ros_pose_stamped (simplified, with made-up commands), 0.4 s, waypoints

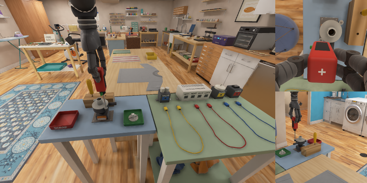R 591 143 296, 1 0 -100, 100 4 1, 35, tips 0 -28 176, 15 29 178, -15 29 178. Base. Camera 142 -7 501, 83 -4 -55, -5 -100 0
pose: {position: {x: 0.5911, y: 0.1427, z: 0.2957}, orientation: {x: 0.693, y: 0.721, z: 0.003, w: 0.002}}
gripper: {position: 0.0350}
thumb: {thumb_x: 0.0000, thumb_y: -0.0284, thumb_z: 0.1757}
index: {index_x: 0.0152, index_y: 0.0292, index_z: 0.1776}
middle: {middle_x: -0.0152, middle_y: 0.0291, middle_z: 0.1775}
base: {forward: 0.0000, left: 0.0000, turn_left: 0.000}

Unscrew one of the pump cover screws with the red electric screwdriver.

pose: {position: {x: 0.5908, y: 0.1420, z: 0.2875}, orientation: {x: 0.692, y: 0.722, z: 0.001, w: 0.002}}
gripper: {position: 0.0210}
thumb: {thumb_x: 0.0000, thumb_y: 0.0046, thumb_z: 0.1618}
index: {index_x: 0.0152, index_y: 0.0022, index_z: 0.1678}
middle: {middle_x: -0.0152, middle_y: 0.0024, middle_z: 0.1681}
base: {forward: 0.0000, left: -0.0002, turn_left: 0.000}
